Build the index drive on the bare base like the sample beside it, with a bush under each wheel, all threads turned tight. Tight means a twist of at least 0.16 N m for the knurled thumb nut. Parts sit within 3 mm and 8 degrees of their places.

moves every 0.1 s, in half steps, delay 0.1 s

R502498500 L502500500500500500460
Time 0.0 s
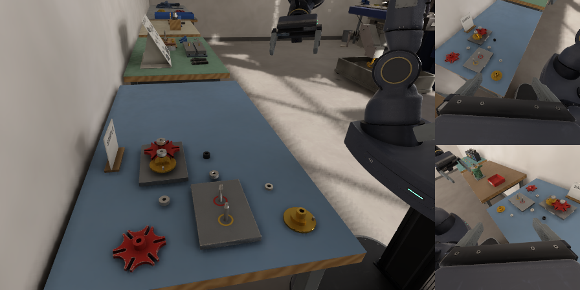C532 R556544439476551417407514535110e628472455 L583545332459565564585501553110e677475310

L495508507500494500460
L484520517502484500460
L474532529502470502500
L464542536502456502500
L464544536502448502460
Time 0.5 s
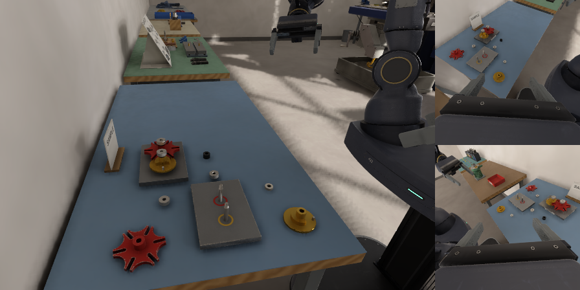C532 R556544439477551417407514535110e628472455 L578550337449564557575501566092e677475310

L467540530502446502460
L478530520502456502466
L488516510500474502500
L495506503500486500500
L498504502500490500500
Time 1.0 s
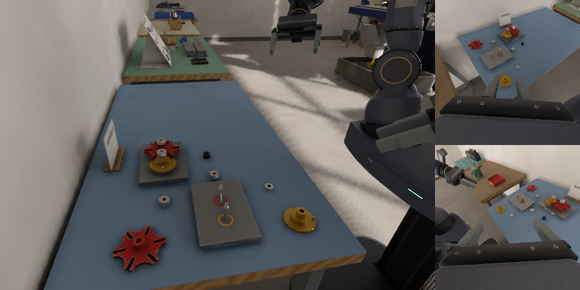C532 R556544439477551417407514535110e628472455 L572558342431563535547501588036e674475308

L497504504500492500500
L497504504500492502500
L497504504502490502500
L497504504502490500500
L498504502500492500500e488502487
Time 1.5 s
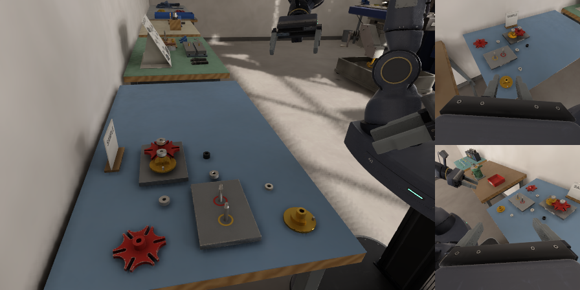C532 R557544439477551417407514535110e628472455 L571560343428563530539501592036e672474308

L500508502500492500500e488502487
L499510504500490500500e485502493
L497508505500488500500e482498500
L490510508500478502500
L483520513500460502500
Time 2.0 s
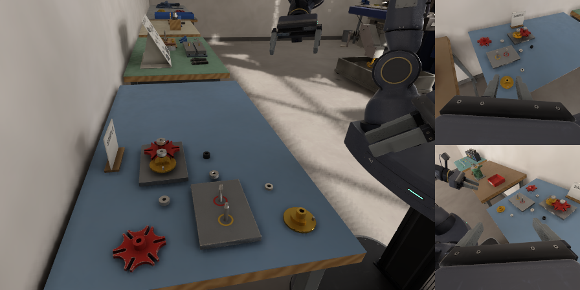C532 R557544439477551417407514535110e628472455 L569562344425563523529501596036e669475306

L478530520500448502500e418472596
L477532522500444502500
L477532522499444504500
L477536522501444504500
L474544527499446504500
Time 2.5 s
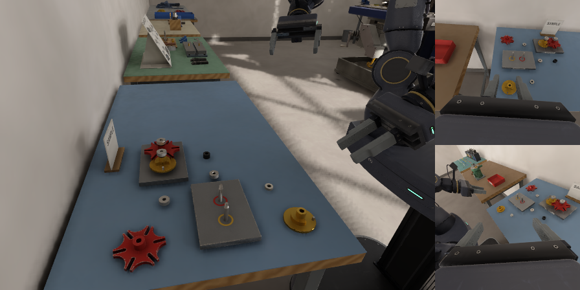C532 R556544439476551417407514535110e628472455 L563570349422561485481501598036e648469332

L468554538499446504500
L466562548500460502500e432556635
L463566554500478502500
L458568559499494504500
L455568562499506504500
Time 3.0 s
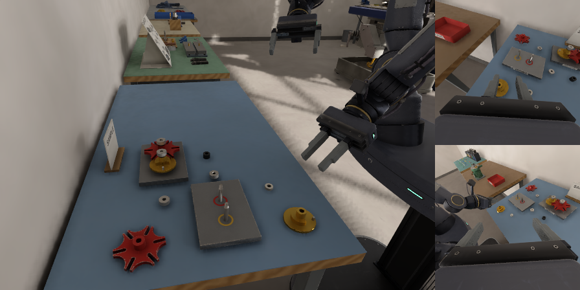C532 R556544440476551417407514535110e628472455 L553586362431558457448500585036e629481369

L457566563499508504500
L460560555499502504500
L469554545499492504500
L477546534500486502500
L483538525500486502500
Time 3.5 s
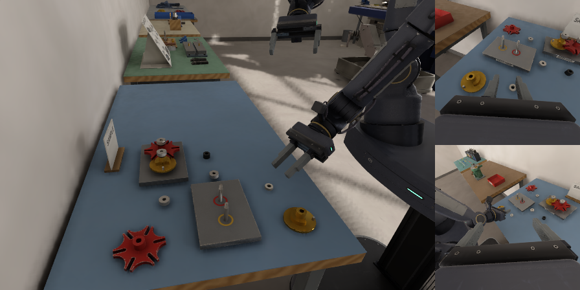C532 R556544440477551417407514535110e628472455 L542603377430555455446500584036e617499385

L489530516500488502500
L495518507500492500500
L500506502
hold
hold
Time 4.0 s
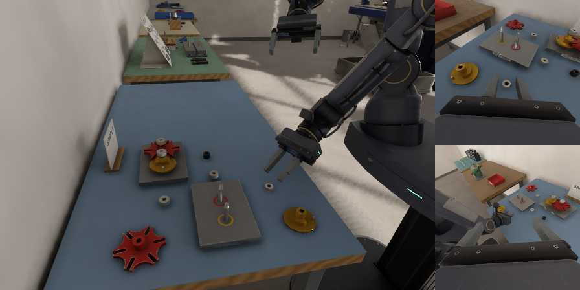C532 R556544439477551417407514535110e628472455 L540609380433555450440500580036e612508389

R502500498
hold
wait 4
L504498499
hold
hold
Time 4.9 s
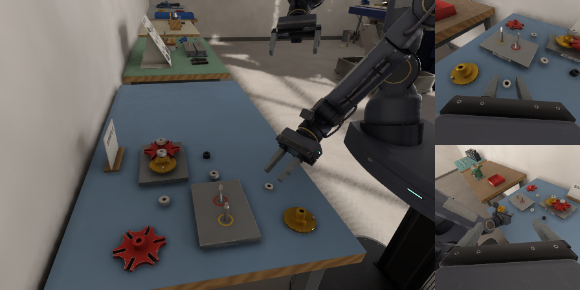C532 R556544439477551417407514535110e628472455 L540609380433555450440500580036e612508389

L500500498
L497514495500500502500
L495530493
R502498498 L494534491
L493528493
L497516495
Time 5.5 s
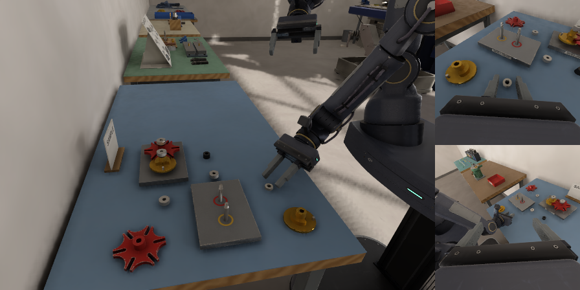C532 R556544439477551417407514535110e628472455 L539614379433554450440500580036e610512391

hold
hold
L502498498
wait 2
R489514492500504502460 L502498498500500500464
R470530486502508502460
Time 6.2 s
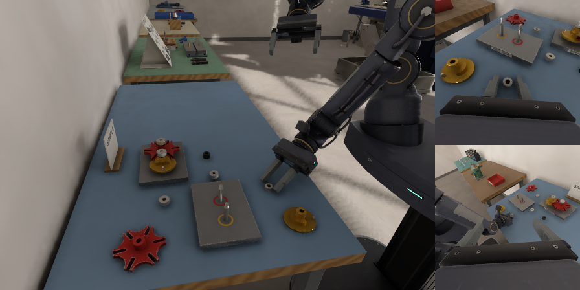C532 R556544439477551417407514535110e628472455 L538616378433554450440500580036e609514392

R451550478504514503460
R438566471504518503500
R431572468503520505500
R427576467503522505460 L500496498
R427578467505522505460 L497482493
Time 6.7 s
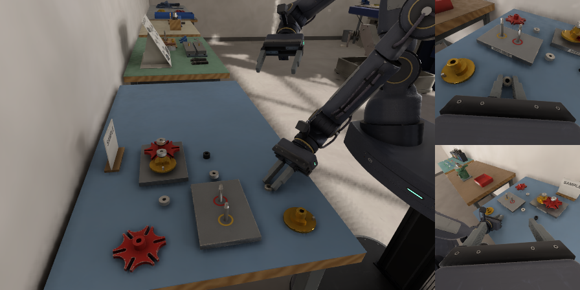C532 R542558434465552422412511546086e617475461 L538616378433554450440500580019e609514391

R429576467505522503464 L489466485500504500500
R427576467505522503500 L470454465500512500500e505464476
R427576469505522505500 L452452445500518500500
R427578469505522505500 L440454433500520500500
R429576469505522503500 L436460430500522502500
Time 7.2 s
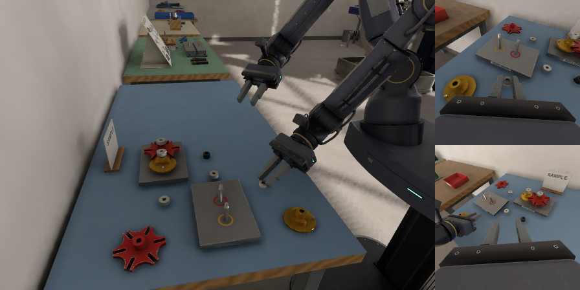C532 R522580425449553432422506563036e596484467 L532607371429554455447500585020e609507386

R427576469505522503500 L433460429500522502500
R429574469505522503500 L436462430500522500500
R438570473504520503500 L445468438500520500500
R447564477504516503500 L452476444500518500500e463482409
R464550487504512503500 L465490460500514502500e465492418
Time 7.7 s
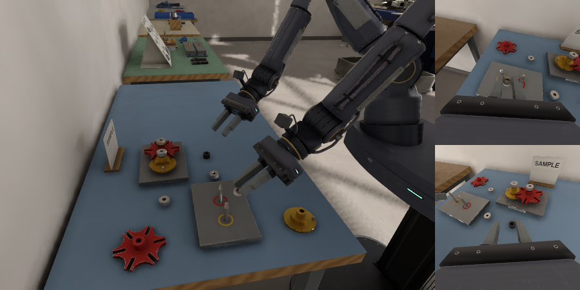C532 R503600417437554445435502576036e574500468 L514598353422555470464500593019e603500371

R479532492 L480500476502508502500e474502446
R492514498502504500500 L493502493e487504475
R500502500
hold
hold
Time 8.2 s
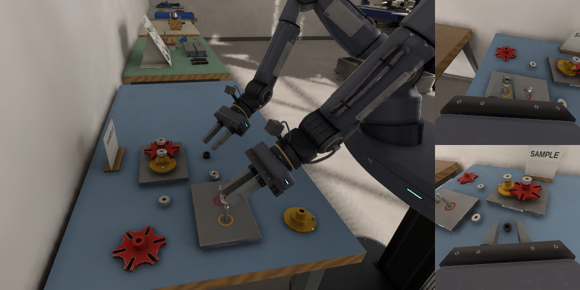C532 R497609415433555450440500580036e567506464 L508597348420554475471500596019e598499358

hold
hold
hold
R503496496
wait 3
R502500498 L502500498
R502504498 L502504498e494504491
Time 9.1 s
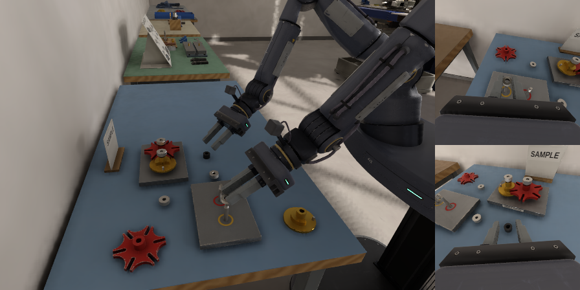C532 R497608415433555450440500580036e567506464 L508597347420554475470500596019e598499358

R500506498 L504506501e491504484
R499506496 L502508500e489506484
R499506496500500502500 L502510498500502500500e490506488
R499506496 L502510498e491508494
R498506498 L504510501e492508498
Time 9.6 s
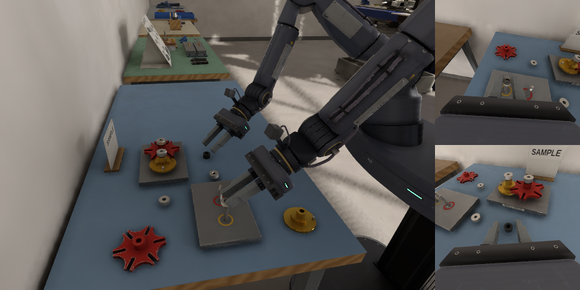C532 R497611414433554450440500580036e565508463 L508600347419554476471500596019e596500355

R498506498 L502508498e492508500
R500506498 L502510498e491508496
R501506496 L502510498e490510490
R499506496 L502508498e491510486
R499506496 L502508498e489508484
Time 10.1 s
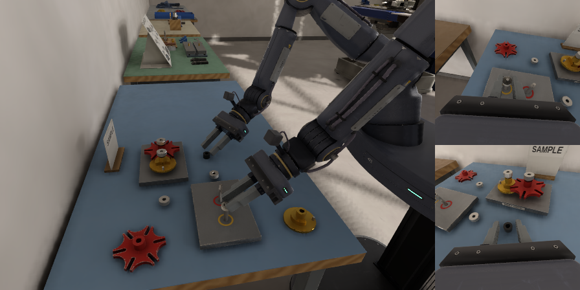C532 R496613414433554450440500580036e563510463 L509603348419554476471500596019e593502354

R501506496 L502508498e490508488
R501508496 L502510500e491510494
R499506496 L502510498e492510498
R499504496 L502510498e494510501
R499504496 L502510498e494510501
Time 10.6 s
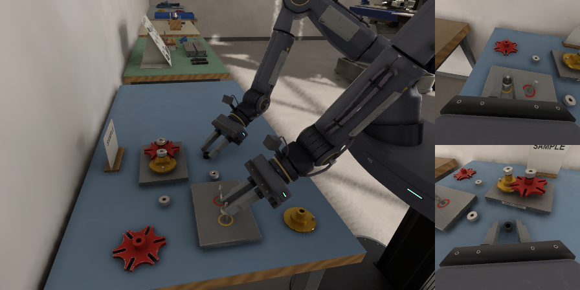C532 R495615413433554450440500580036e562512462 L509605348419554476471500596019e591504351

R500502498 L502510498e494510501
L502508500e494510501
L502508500e494510501
L502508498e493510496
L502510498e490510490
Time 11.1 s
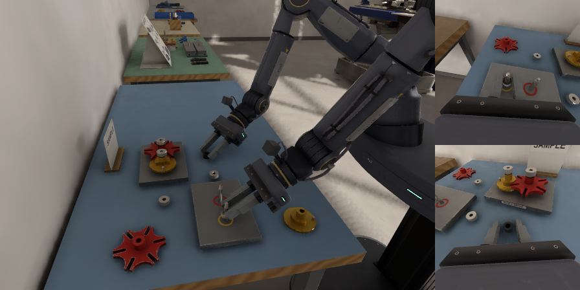C532 R495616413433554450440500580036e561513462 L509608348419554476471500596019e590506351

L502510498e489512485
L502510498e489512484
L502508498e491510486
L500508498e491510492
L502506500
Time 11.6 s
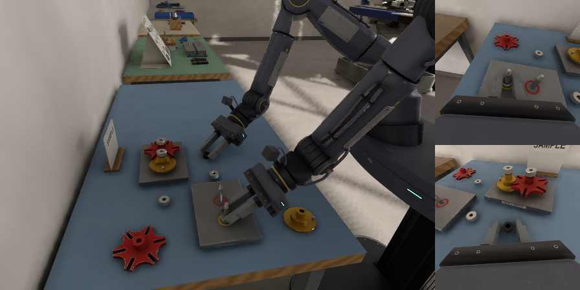C532 R495616413433554450440500580036e561513462 L509611348419554476471500596019e588509348

L502502498
hold
hold
R502498498500500500464 L502502498500500500517
hold
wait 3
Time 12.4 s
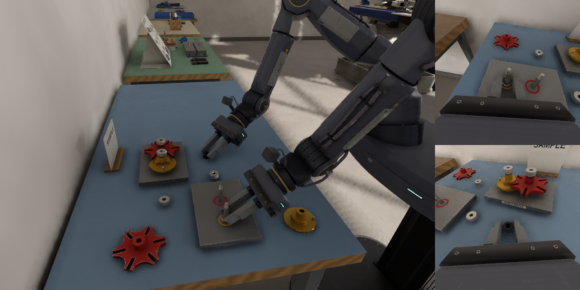C532 R495616413433554450440500580022e561513462 L509612348419554476471500596027e587510348

hold
R503488495 L508490500500498500500
R504474489500498500500 L520480504500496500500
R508462469500494500500 L542472506500490500500
R513458444500488500500 L566470507500478500500
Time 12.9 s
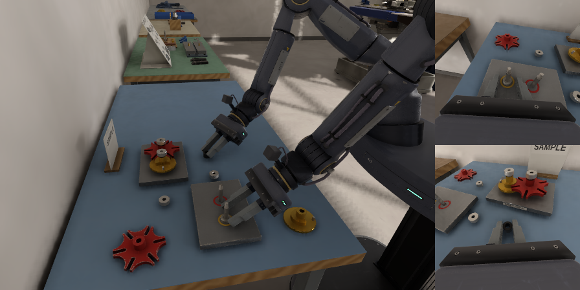C532 R495613411433554449440500580021e562511461 L510611348420554475470500595036e588508348

R518458422500484500500 L582472508500466498500
R520462408500482500500 L596478509500456498500
R524466403500482500500 L602486508500450498500
R524466403500482502500 L605488507500448498500
R521468404500482502500e496494471 L596490507500452498500
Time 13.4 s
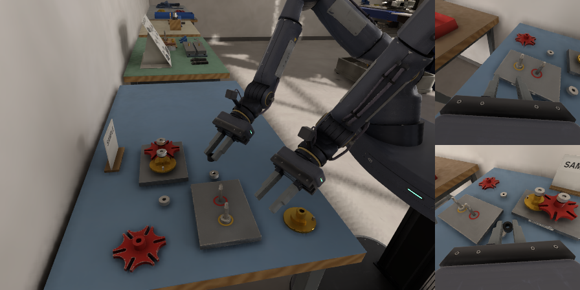C532 R499603391441555440429500570021e564504454 L532604350433555451441500581036e596501358

R521468404500480500500 L586494507500458500500
R522472411500482500500 L566502507500466500500
R520478422500484500500 L544508505502478500500
R515490438500488500500 L524508501502488498500
R510502461500492500500 L511504498500494500500
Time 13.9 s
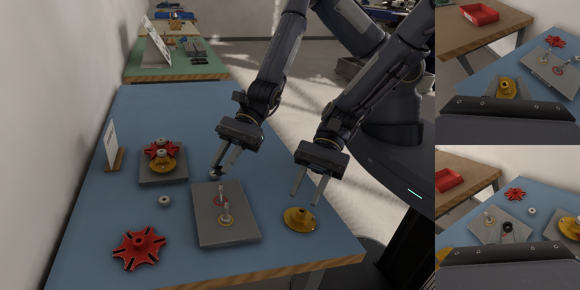C532 R505596367452554431418500558021e563503446 L552604352453556432418500557036e599501365

R508506479
L502500500500500500500
L502498500
hold
hold
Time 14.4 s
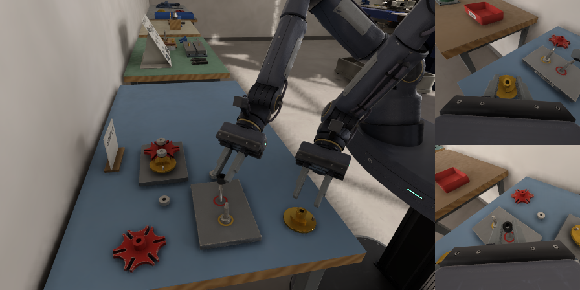C532 R506597361454554430416500555021e561504443 L553605352455556431416500555036e599501365

hold
R500500498 L500500498
R500502498 L501506496
R500506498 L501508496
R500508498 L501508496
R502508498 L501508496
R504510499 L501510496
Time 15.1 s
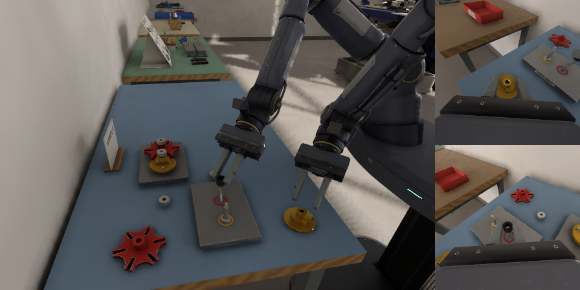C532 R505598361454554430416500555021e560505443 L553606352455556431416500555036e598502365

R504510499 L501510496
R502510498 L499508496
R500510500 L499508496
R502510500 L501508496
R502508500 L500508498
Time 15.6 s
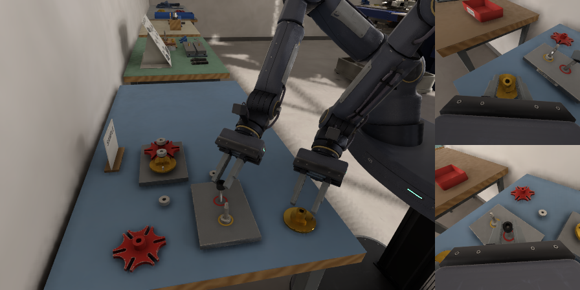C532 R505601361454554430416500555021e559507441 L552609351455556431416500555036e597504366

R502508498 L500508498
R502510498 L501508496e498508508
R502510498 L501508496
R502508498 L500506498
R502508498
